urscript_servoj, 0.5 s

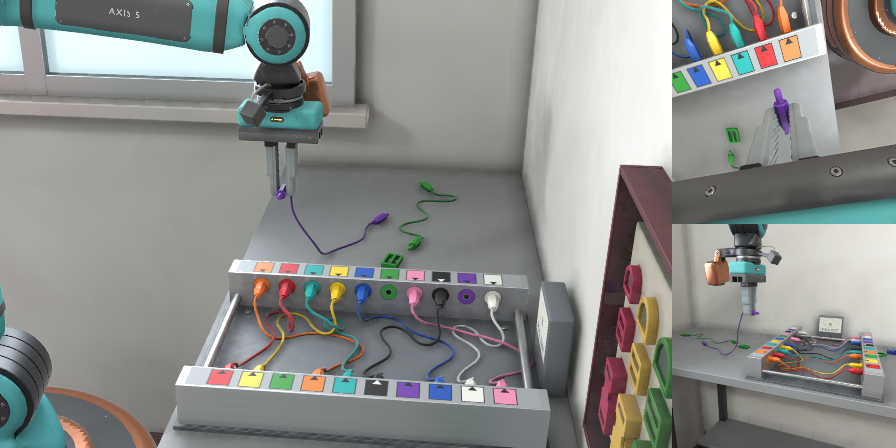R joints -8 -14 112 0 81 -80, 509 61 169, 1 1 -100, -100 5 -1, 12. Camera 712 -1121 651, -10 91 -41, 99 11 0
servoj([-0.1324, -0.2455, 1.9611, 0.0039, 1.4158, -1.3940])
rq_move(226)

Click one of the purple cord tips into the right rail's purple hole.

servoj([0.0124, -0.2914, 1.9720, -0.0044, 1.4619, -1.5465])
rq_move(254)
